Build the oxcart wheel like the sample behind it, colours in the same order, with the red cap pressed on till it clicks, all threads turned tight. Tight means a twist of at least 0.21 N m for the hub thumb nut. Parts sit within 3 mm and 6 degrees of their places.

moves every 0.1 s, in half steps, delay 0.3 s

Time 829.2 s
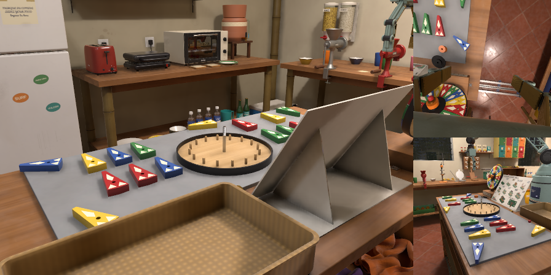C520 R675530567500600500581500559176e659379470

hold
B500505500
B500517500
B500532500
B500543499
B500548499
B500545499
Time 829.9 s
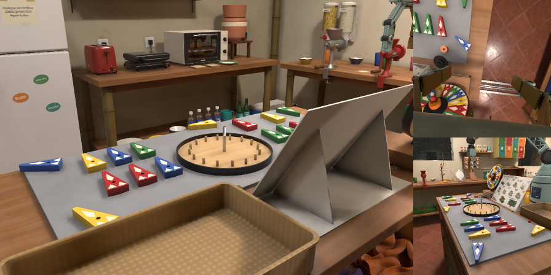C520 R672530564499600499581501559176e657380469

B500535500
B500520500
hold
hold
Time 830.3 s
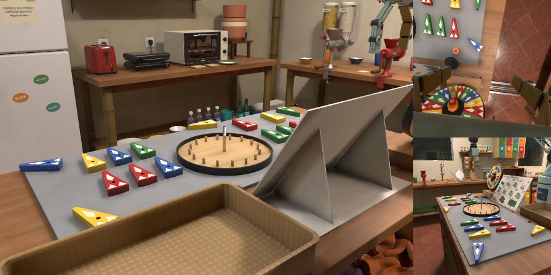C520 R656530552500600500581500559176e641380457

hold
hold
hold
hold
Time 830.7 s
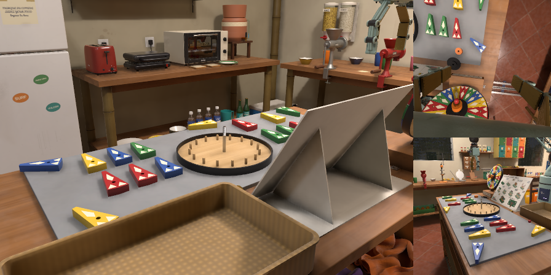C520 R654530551500600500581500559176e637379454

R497504501500496500460
R492512503500492500460
R480532512500478500460
R468554520500464500500
R457574528500452500460
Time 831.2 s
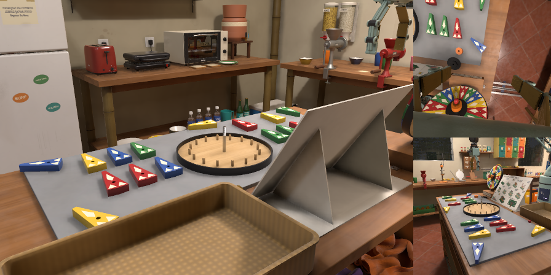C520 R654530551500600500580500561176e637380454

R451584532500442500460
R448590533502438501460
R446594532502438501460
R449592531504440500460
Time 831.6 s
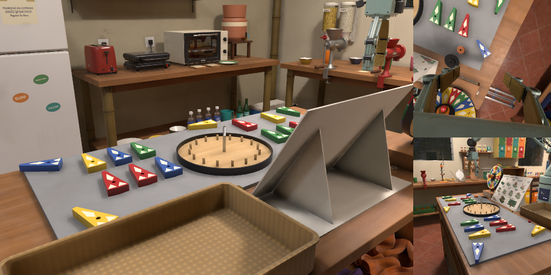C520 R646543556500600499558501581129e634386461

R450590529504442501469
R460590525504454501500
R473588519504466501500
R486578509504482501500
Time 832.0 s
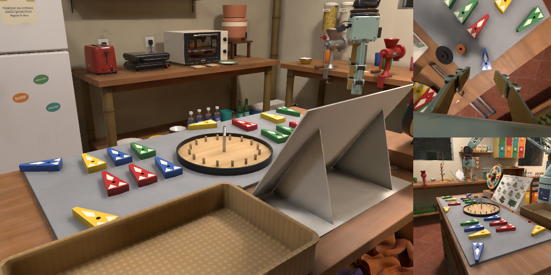C520 R635563562500600499515501599071e628400473

R495560502504494501500
R500538500
R500518500
hold
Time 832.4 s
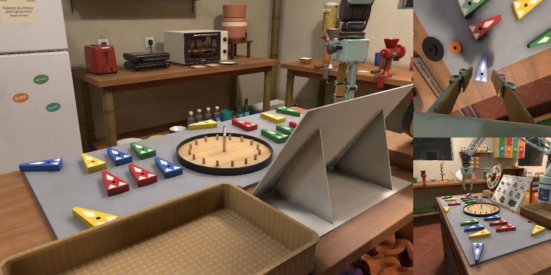C520 R629581566500600499493501600062e625413482

hold
hold
R500504500
R500508500
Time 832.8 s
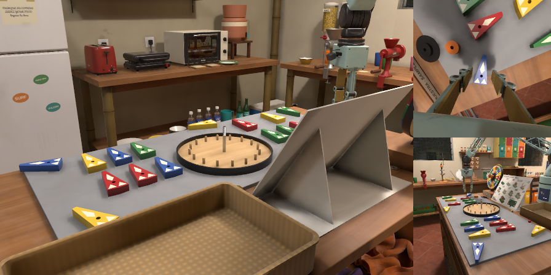C520 R629585566500600500493500600062e625416484

R500518500
R502526501
R501530503
R500528500
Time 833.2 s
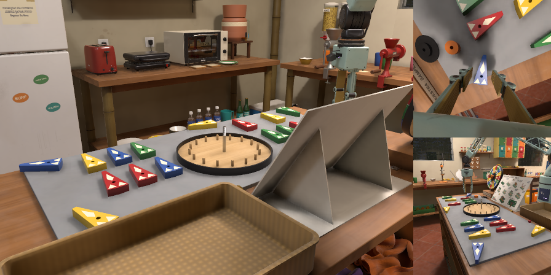C520 R629586566500600500493500600062e625416484

R498518499
R500512500
hold
hold
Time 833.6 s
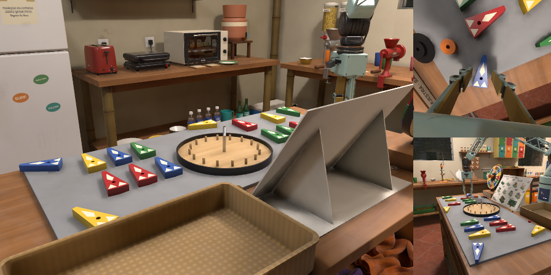C520 R629592566500600500493500600062e625420486

R500500500501500498466
hold
R498500499500500500500
hold
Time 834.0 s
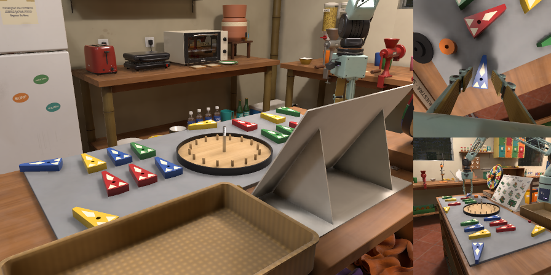C520 R630593566500600500493500600062e625421487

hold
hold
hold
hold
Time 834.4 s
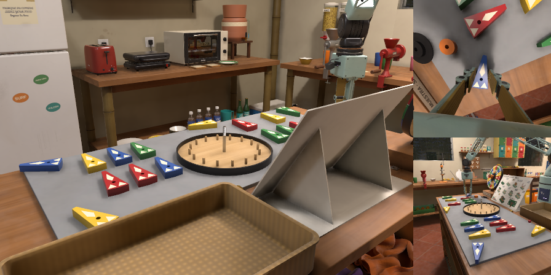C520 R629593566500600500493500600040e625421487

R500492500
R500478500
R493454495
R480436486500502500500
R456438465500504500500
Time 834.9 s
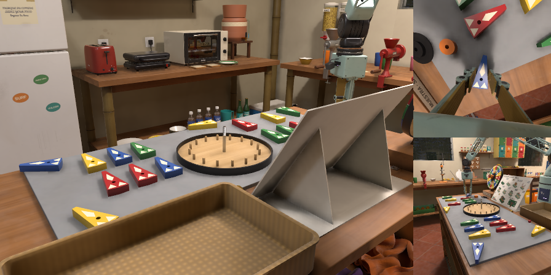C520 R629593566500600500493500600039e625420486

R433454447498506499500
R412478435496508499500
R399492423496508500500
R394500421497508501500
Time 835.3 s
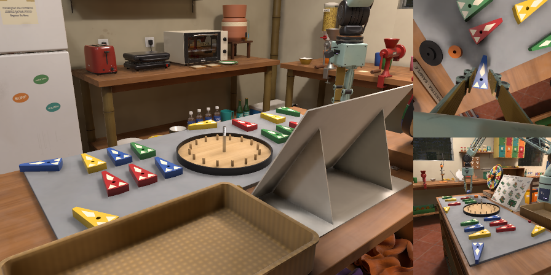C520 R625581562500600501495499600039e622410481

R394500419497508503500
R394500419495510502500
R396500422495510502500
R394500421497508503500
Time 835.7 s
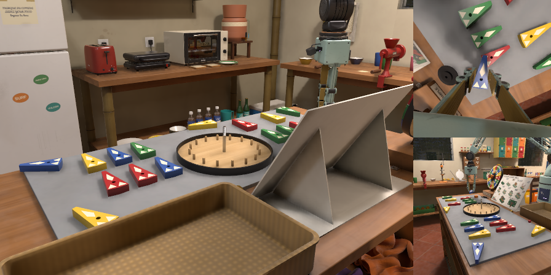C520 R604578546501600502501498600039e608400473

R394502421497508503500
R394502419497510503500
R394500419497510503500
R394500421497508503500
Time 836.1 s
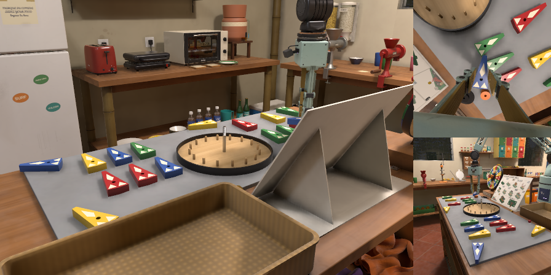C520 R581578529501600502508498600039e593393466

R396500422497508503500
R399502423497508503500
R406502428497508503500
R427502445497506503500
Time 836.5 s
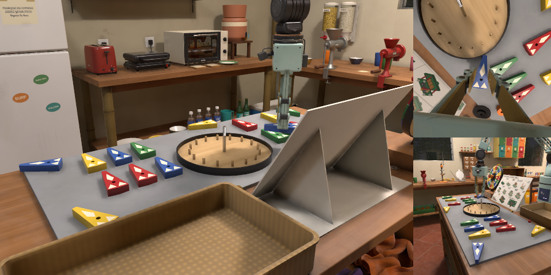C520 R558578511501600502515498599039e576389458

R450504463497504503500
R475514481
R491524494
R497526501497500501500
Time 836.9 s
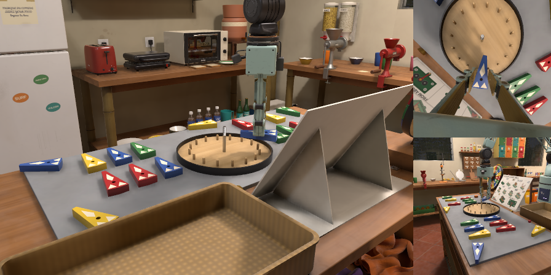C520 R539578496501600502521498598039e562387449

R499518502
hold
hold
hold
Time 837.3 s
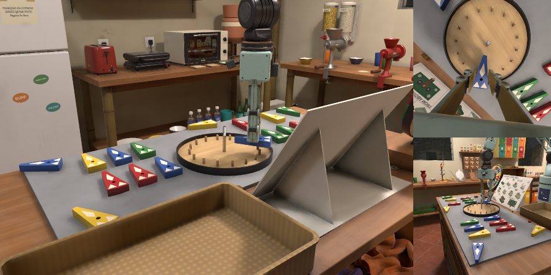C520 R536582494500600500522500598039e559390451

R499502502
R501506503
R501512503
R501516503
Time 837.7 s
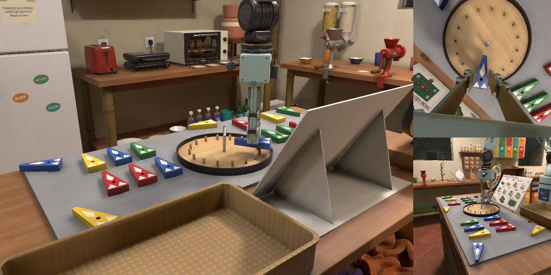C520 R536583494500600500522500598039e559391451

R499518502
R499520502
R500520500502498501500
R500518500
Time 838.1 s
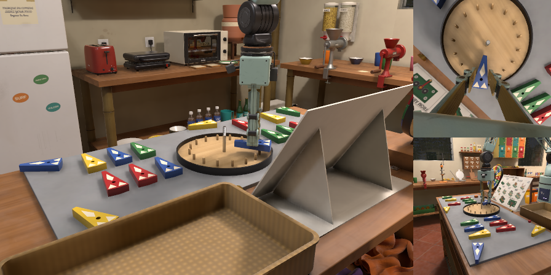C520 R536585495500600500521500598039e558393453

R500512500
R500506500
hold
hold
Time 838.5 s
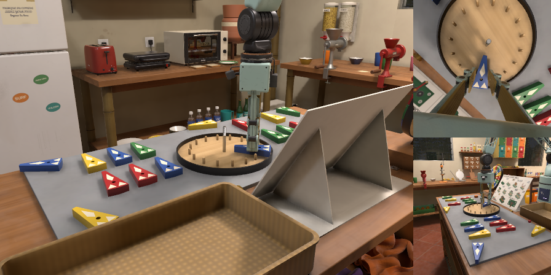C520 R536590495500600501521499598039e557396455

R500500500500500500523
hold
hold
hold
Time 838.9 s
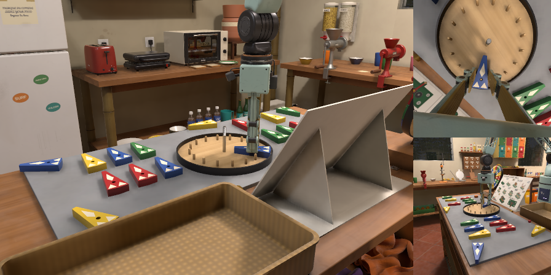C520 R536590495500600501521499598039e557396455

hold
hold
R500496500
R500488500
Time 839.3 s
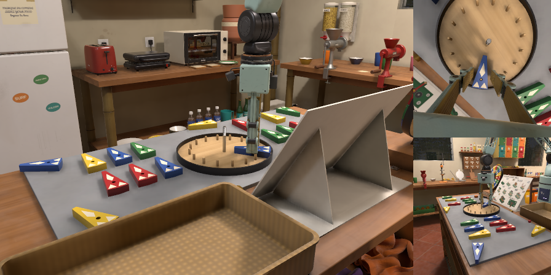C520 R536590495500600501521499598061e557396455

R502472505500502500500
R506458513
R512458535498506499500
R521476566498514499500
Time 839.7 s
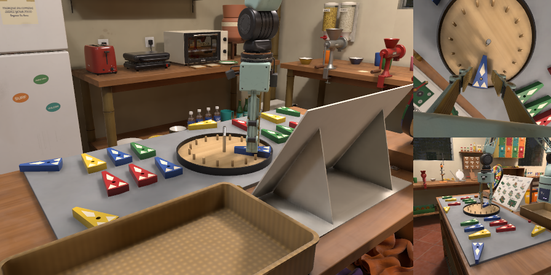C520 R536588495500600501521499598063e557395455

R531494596500520500500
R538500614500522500500
R541500624500524500500
R540502628502524501500
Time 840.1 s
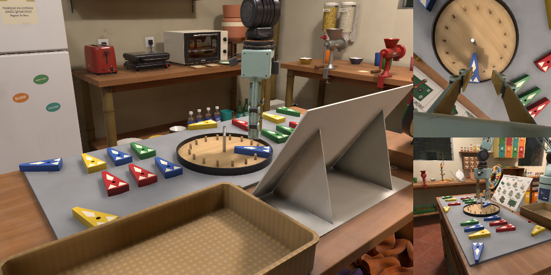C520 R539581505500600500528500596063e562392454

R540502626504524500500
R543500625504524500500
R541502628504526500500
R543502629504526500500
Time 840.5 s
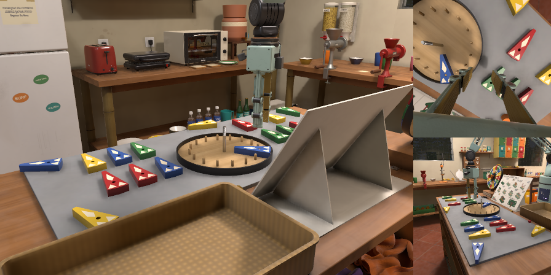C520 R547581532500600498544502590063e571401466

R542502627507524499500
R542502627507524499500
R539502623506524500500
R538502621506524500500
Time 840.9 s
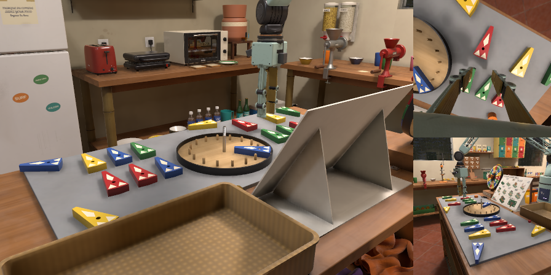C520 R557581559500600497561502579063e579413477

R533508601507520499500
R522518574507514499500
R513524544506508500500
R505520519
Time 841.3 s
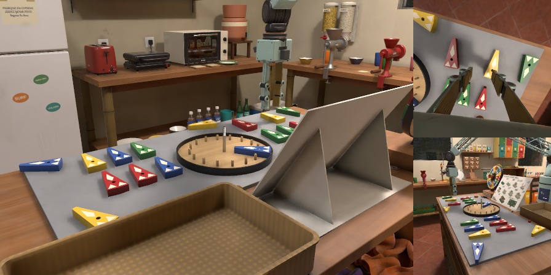C520 R565581585500600498574502568063e586431488

R501514507
R499506502
R500502500503500499500
hold
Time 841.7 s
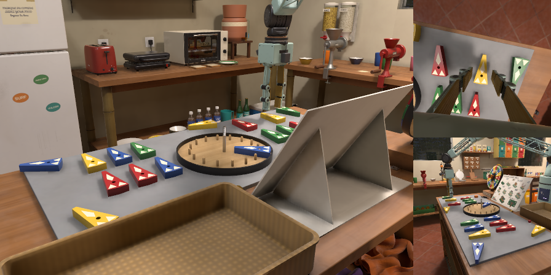C520 R568585593499600499577501564063e588442493

hold
R500502500
R500508500
R501518498
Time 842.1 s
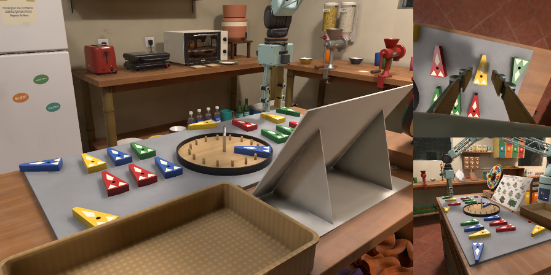C520 R567585593500600500577500564063e588441493

R501524498
R501526498
R500526500
R500520500
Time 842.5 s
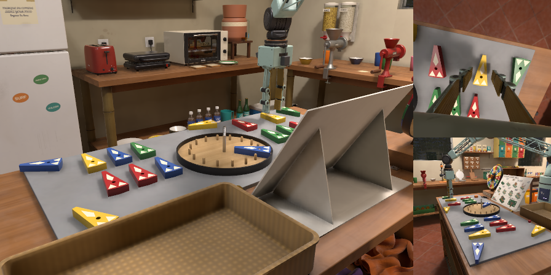C520 R568588593500600500577500564063e588442493

R500512500
R500504500
hold
hold
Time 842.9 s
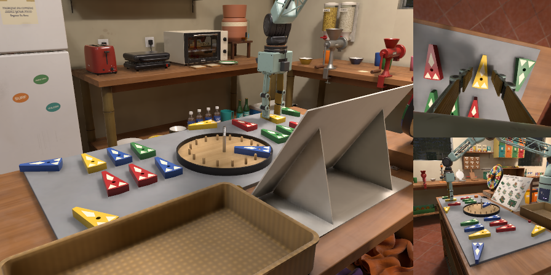C520 R568593593500600500577500564063e587446494

R500500500500500500465
hold
R500500500
hold
hold
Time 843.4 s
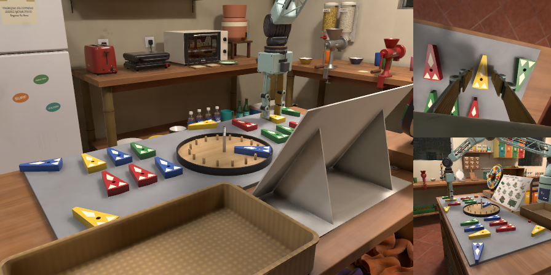C520 R568593593500600500577500564062e587446494

hold
hold
hold
R500492500
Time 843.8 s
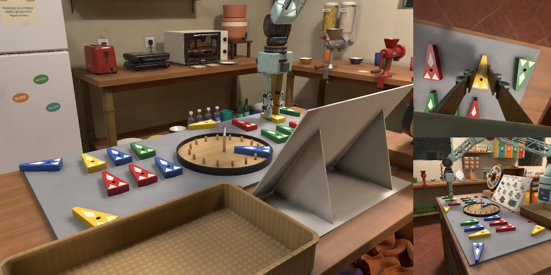C520 R568593593500600500577500564040e587446494

R499480497
R497456492
R495440481500498500500
R485436455500496500500
R476452426498494499500
R466472402496494499500
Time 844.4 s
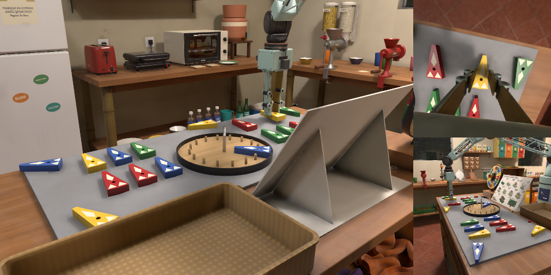C520 R567589592500600500577500564040e587442493

R461490388496492499500
R460500379496490499500
R458500378494492500500
R458498378494492500500
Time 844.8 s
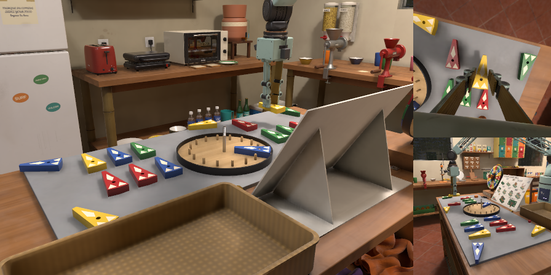C520 R563578577500600502575499567040e585423484

R458500380494490500500
R460502379494490500500
R460502379494492500500
R459500380494492500500
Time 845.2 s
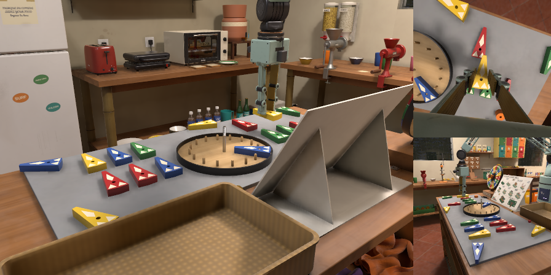C520 R554578551500600503570498571040e578407472

R458500378494492500500
R458502378494492500500
R459502380496490500500
R462500386496490500500
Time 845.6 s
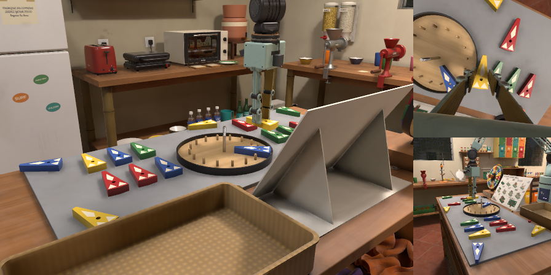C520 R545578525500600503565498576040e570396461

R463500397496492500500
R473502422
R482506452494498500500
R492516477494498500500
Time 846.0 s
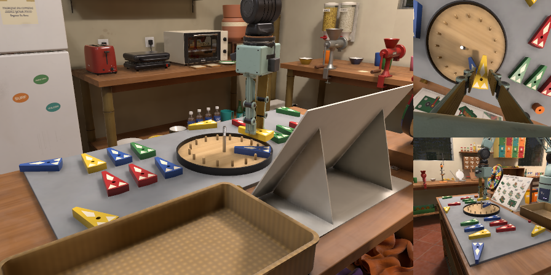C520 R537578499500600503560498580040e561388450

R497526492
R498524499
R499516502
R499508502
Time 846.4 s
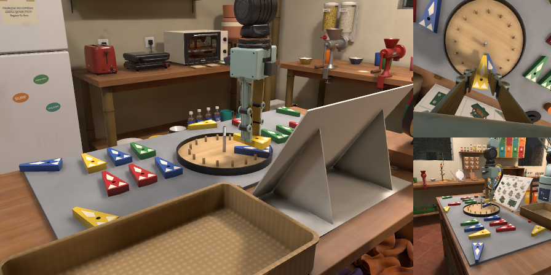C520 R533580487501600501558499582040e556387446

hold
hold
hold
hold
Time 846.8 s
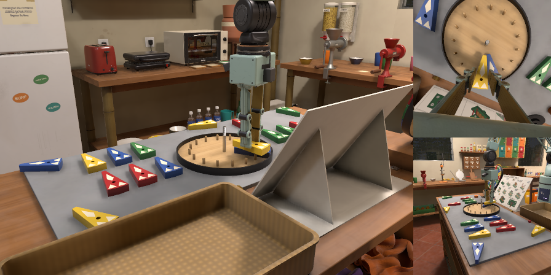C520 R532584487500600500558500582040e555390448

R500502500
R500508500
R497514501
R497516501
R500516500
R502516501
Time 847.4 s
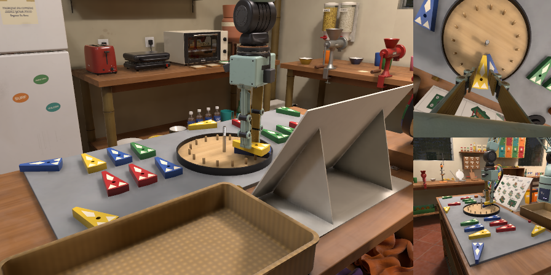C520 R532584487500600500558500582040e555390449

R500514500
R500508500
R500504500502500501500
hold
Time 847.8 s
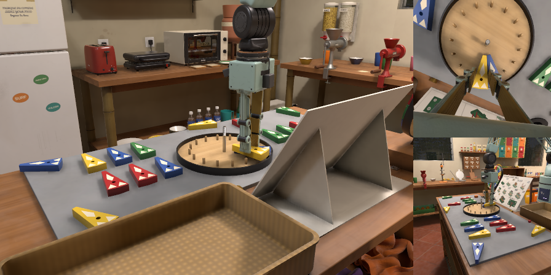C520 R532588487500600500558500582040e554393451

hold
hold
R500500500500500500522
hold
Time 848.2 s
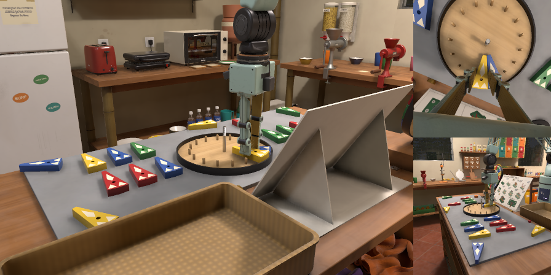C520 R532589487500600501558499582040e553394451

hold
hold
hold
hold
R500498500
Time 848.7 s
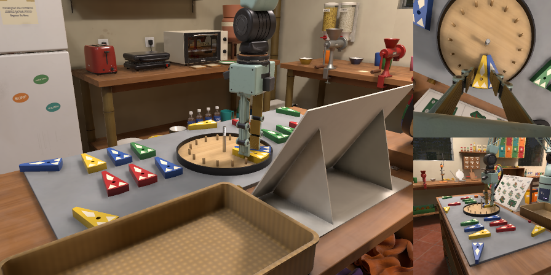C520 R532589487500600501558499582058e553394451

R500490500
R499480497
R491466494
R480460492498502499500
R452472481498506499500
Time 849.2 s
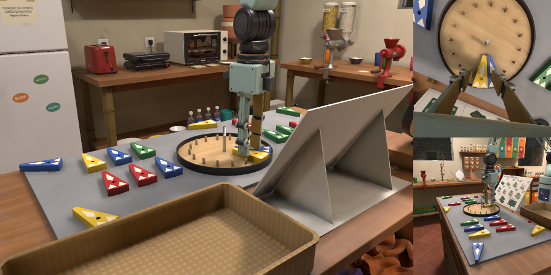C520 R532588487500600501558499582062e553393451

R423490471500508500500
R397502461500510500500
R385502454500512500500
R379500452499512502500
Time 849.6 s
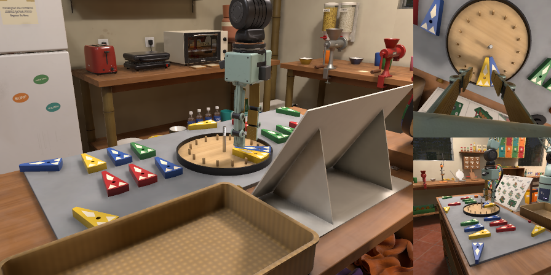C520 R527581485500600500559500580062e552388445

R377500451499512502500
R379500454499514504500
R377502451499514504500
R379500452499512504500
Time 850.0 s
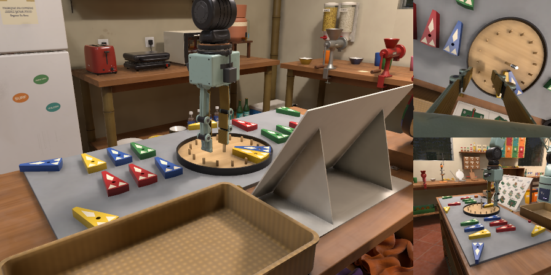C520 R503581475501600501566499575062e536391436

R377500453499512504500
R379502454499512504500
R379502452499512504500
R385500454500512504500
